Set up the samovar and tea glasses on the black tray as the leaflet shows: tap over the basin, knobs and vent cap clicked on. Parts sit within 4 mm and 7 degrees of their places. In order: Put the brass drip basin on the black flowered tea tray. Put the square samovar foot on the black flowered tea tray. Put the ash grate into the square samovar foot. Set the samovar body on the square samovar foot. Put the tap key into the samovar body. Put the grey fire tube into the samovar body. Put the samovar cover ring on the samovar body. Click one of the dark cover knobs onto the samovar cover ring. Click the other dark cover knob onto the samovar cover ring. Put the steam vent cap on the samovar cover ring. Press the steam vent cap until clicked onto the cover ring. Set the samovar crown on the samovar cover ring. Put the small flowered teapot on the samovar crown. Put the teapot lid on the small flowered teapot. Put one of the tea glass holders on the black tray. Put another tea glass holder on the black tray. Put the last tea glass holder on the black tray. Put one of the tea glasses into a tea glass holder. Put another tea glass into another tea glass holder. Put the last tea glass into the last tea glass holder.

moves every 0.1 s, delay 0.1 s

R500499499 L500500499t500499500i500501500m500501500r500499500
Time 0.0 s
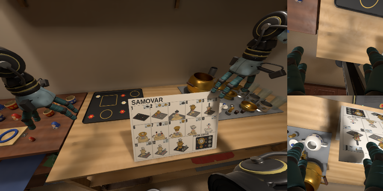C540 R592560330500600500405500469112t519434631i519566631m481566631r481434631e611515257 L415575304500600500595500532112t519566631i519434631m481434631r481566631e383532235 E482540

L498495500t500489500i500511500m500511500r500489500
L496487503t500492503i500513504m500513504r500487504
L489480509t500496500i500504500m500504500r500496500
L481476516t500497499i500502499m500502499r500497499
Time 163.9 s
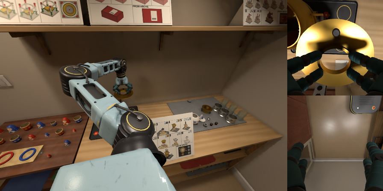C536 R595561124500600500479500598112t519434631i519566631m481566631r481434631e522516113 L463601397500600499598500522041t519529613i519471614m481471614r481529614e443539325 E578536

B483500500
B487500500
B491500500
hold
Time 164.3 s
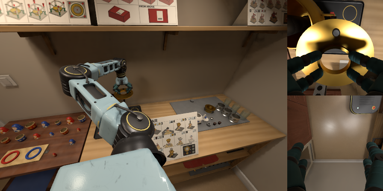C536 R595561124500600500479500598112t519434631i519566631m481566631r481434631e521516113 L463601397500600499598500522041t519529613i519471614m481471614r481529614e442539325 E578536

hold
hold
Lr500487493
hold
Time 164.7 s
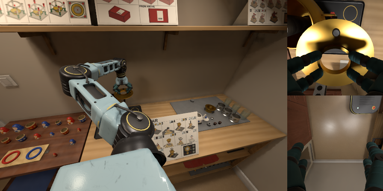C536 R595562124500600500479500598112t519434631i519566631m481566631r481434631e520516112 L462601397500600499598500522041t519529613i519471614m481471614r481529614e441539325 E578536

hold
L492493500
L484489502
L470489504
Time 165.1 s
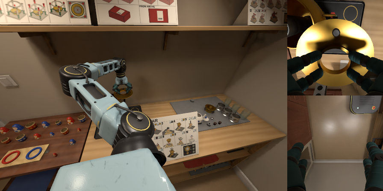C536 R595562124500600500479500598112t519434631i519566631m481566631r481434631e520516112 L461600397500600499598500522041t519529613i519471614m481471614r481529614e441539325 E578536

L457494506
L446501508
L441506509500500501500
L442510508
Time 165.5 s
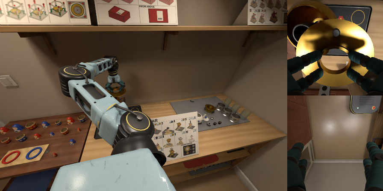C536 R595562124500600500479500598112t519434631i519566631m481566631r481434631e520516113 L446599400500600499598500522041t519529613i519471614m481471614r481529614e440539324 E578536

L446513507
L458516505500501501500
L471516503
L484511502
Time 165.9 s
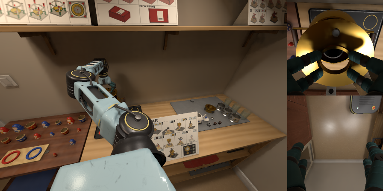C536 R595561124500600500479500598112t519434631i519566631m481566631r481434631e520516112 L431603402500600498598500522041t519529613i519471614m481471614r481529614e442544327 E578536

L493505500
hold
hold
hold
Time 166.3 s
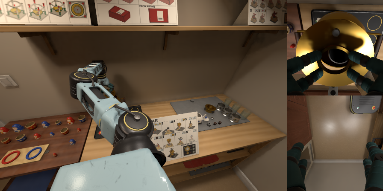C536 R595561124500600500479500598112t519434631i519566631m481566631r481434631e520516112 L427606403500600498598501521041t519529613i519471614m481471614r481529614e443546329 E578536

L503500501
L505502503501499501500
L507503504
L507503503502500500500
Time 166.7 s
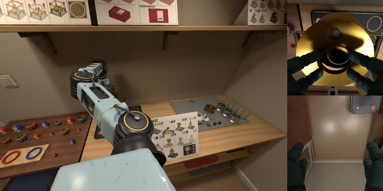C536 R595562124500600500479500598112t519434631i519566631m481566631r481434631e520516112 L427607403499600499598501522041t519529613i519471614m481471614r481529614e443546329 E578536

L505506502
L502509500
L501513499
L500515499
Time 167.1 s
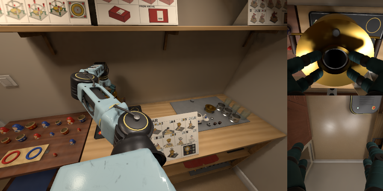C536 R595562124500600500479500598112t519434631i519566631m481566631r481434631e520516112 L429610404499600500598501521041t519529613i519471614m481471614r481529614e443547329 E578536

L501516499
L500516500
L500514499e499511500
L501512499e499509500
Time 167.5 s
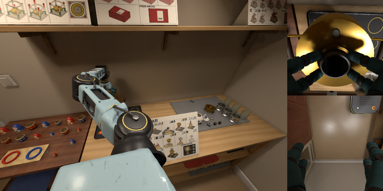C536 R595561124500600500479500598112t519434631i519566631m481566631r481434631e520516112 L429616404499600500598501521041t519529613i519471614m481471614r481529614e443549330 E578536

L501507499
hold
hold
hold
hold
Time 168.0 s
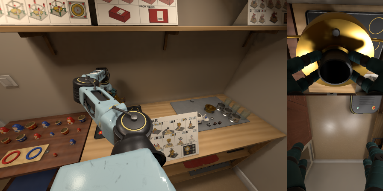C536 R595562124500600500479500598112t519434631i519566631m481566631r481434631e520516113 L429618404500600500598500521041t519529613i519471614m481471614r481529614e442552330 E578536

Lt500496498i500507497m500507497r500493497
Lt500501500i500501500m500501500r500501500
Lt500504503i500496503m500496503r500504503
Lt500507506i500493506m500493506r500507506
Lt500507506i500492506m500492506r500508506
Lr500505504
L500501500i500496503
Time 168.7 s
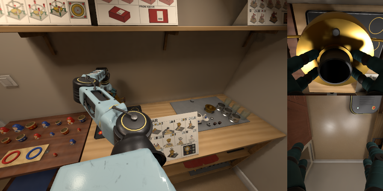C536 R595562124500600500479500598112t519434631i519566631m481566631r481434631e520516113 L429618405499600500598501521055t519535619i519465619m481464619r481535619e442552330 E578536

Li500499501
L500497500r500501501
L500489500t500501500
L500480500
L500472499
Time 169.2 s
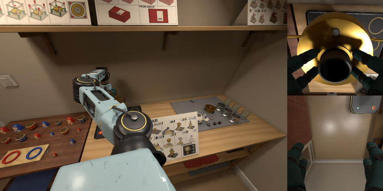C536 R595562124500600500479500598112t519434631i519566631m481566631r481434631e520516113 L429617405499600500598501521057t519536620i519463620m481463620r481537620e442551330 E578536

L500470498i500500499
L500472499
L501479499r500501500
L501488500i500499500
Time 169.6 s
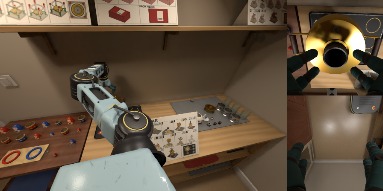C536 R595562124500600500479500598112t519434631i519566631m481566631r481434631e520516113 L429608404499600501598501521058t519537620i519463620m481463620r481537620e442547329 E578536

hold
hold
hold
hold
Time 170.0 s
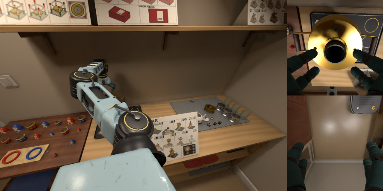C536 R595562124500600500479500598112t519434631i519566631m481566631r481434631e520516113 L429605404499600500598501521058t519537620i519462620m481463620r481538620e443545329 E578536

hold
hold
L501500500
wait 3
L510495498
L521492497
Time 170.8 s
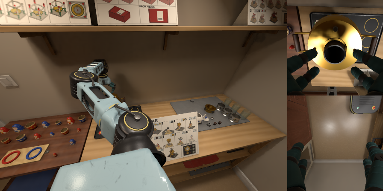C536 R595562124500600500479500598112t519434631i519566631m481566631r481434631e520516113 L429605405499600500598501521058t519537620i519462620m481463620r481538620e443546329 E578536

L537492496501501500500
L550496495502502500500e494493491
L560500494502503500500
L565504494502503500500
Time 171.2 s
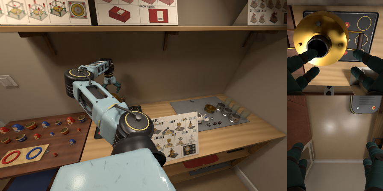C536 R595562124500600500479500598112t519434631i519566631m481566631r481434631e520516113 L442603404499600502598501520059t519537620i519462620m481463620r481538620e441543327 E578536

L567508493
L567513492501502500500
L566517492502502499500
L565519492502503499500e510503512
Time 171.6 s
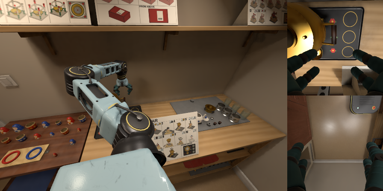C536 R595562124500600500479500598112t519434631i519566631m481566631r481434631e520516113 L461605402498600504598502518059t519537620i519462620m481463620r481538620e442540327 E578536

L564522491502503499500e512507515
L563524491502503499500
L562525491
L561526491502502499500
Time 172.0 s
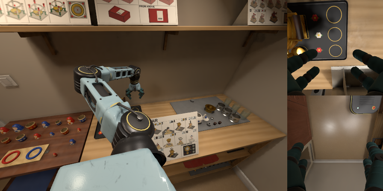C536 R595562124500600500479500598112t519434631i519566631m481566631r481434631e520516113 L486614399498600506599501514059t519537620i519462620m481463620r481538620e446542332 E578536

L561527491502502500500
L560528490502503500500
L560529490502503500500e531515523
L559530490502503499500e533517522
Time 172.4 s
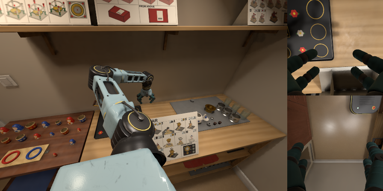C536 R595562124500600500479500598112t519434631i519566631m481566631r481434631e520516113 L507623396498600508599501512059t519537620i519462620m481463620r481538620e455544340 E578536

L558531491502502499500e536519521
L556531491502502499500
L548531492502502499500
L538528493
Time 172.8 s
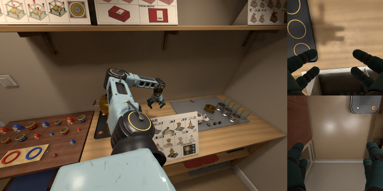C536 R595561124500600500479500598112t519434631i519566631m481566631r481434631e520516113 L525632394498599510600501509059t519537620i519462620m481463620r481538620e467550348 E578536

L523519495
L510509498
hold
hold
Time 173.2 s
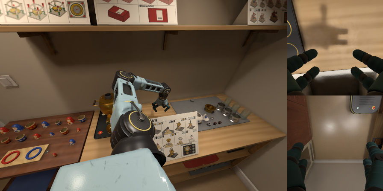C536 R595561124500600500479500598112t519434631i519566631m481566631r481434631e519516112 L535640392499599511600500508059t519537620i519462620m481463620r481538620e475554350 E578536

hold
hold
hold
hold
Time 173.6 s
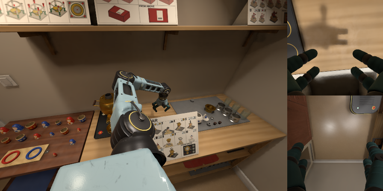C536 R595561124500600500479500598112t519434631i519566631m481566631r481434631e520516113 L535640393499599511600500508059t519537620i519462620m481463620r481538620e476554351 E578536

L498499499
hold
hold
hold
L499499500
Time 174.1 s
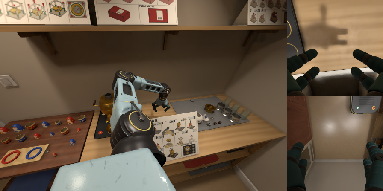C536 R595561124500600500479500598112t519434631i519566631m481566631r481434631e520516113 L535640392499599511600500508059t519537620i519462620m481463620r481538620e475554351 E578536

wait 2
B503500499
B510500496
B521500491
B532500486
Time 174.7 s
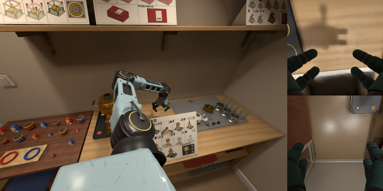C536 R595561124500600500479500598112t519434631i519566631m481566631r481434631e521516113 L535640393499599511600500508059t519537620i519462620m481463620r481538620e477554351 E578536

B541499482
B548499479
B553499477
B556499476
